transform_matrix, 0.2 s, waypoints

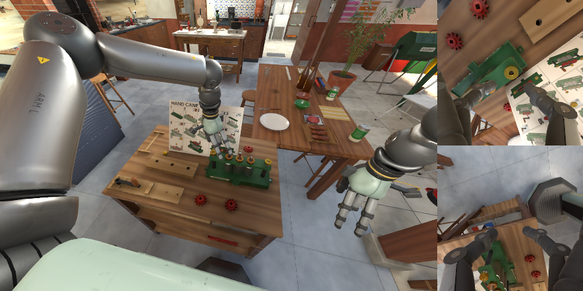R 415 -319 231, 1 1 -100, -97 22 0, 38, tips 0 -28 144, 23 102 129, 0 27 146, -23 103 129. L 574 141 218, 0 -1 -100, 69 72 -1, 42, tips 0 31 145, 23 -101 131, 0 -29 146, -23 -103 129. Base. Camera 134 15 676, 68 15 -72, 22 -98 0
right matrix: -0.223 -0.975 0.005 0.415 -0.975 0.223 0.008 -0.319 -0.009 -0.004 -1.000 0.231; gripper: 0.038; thumb: 0.000 -0.028 0.144; index: 0.023 0.102 0.129; middle: 0.000 0.027 0.146; ring: -0.023 0.103 0.129
left matrix: -0.721 0.693 0.000 0.574 0.693 0.721 -0.014 0.141 -0.010 -0.010 -1.000 0.218; gripper: 0.042; thumb: 0.000 0.031 0.145; index: 0.023 -0.101 0.131; middle: 0.000 -0.029 0.146; ring: -0.023 -0.103 0.129
base: 0.000 0.000 0.000

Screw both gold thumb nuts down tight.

right matrix: -0.167 -0.986 0.004 0.419 -0.986 0.167 0.007 -0.314 -0.008 -0.003 -1.000 0.231; gripper: 0.039; thumb: 0.000 -0.029 0.144; index: 0.023 0.102 0.130; middle: 0.000 0.028 0.146
left matrix: -0.721 0.693 0.000 0.575 0.693 0.721 -0.014 0.141 -0.010 -0.010 -1.000 0.214; index: 0.023 -0.104 0.128; middle: 0.000 -0.029 0.147
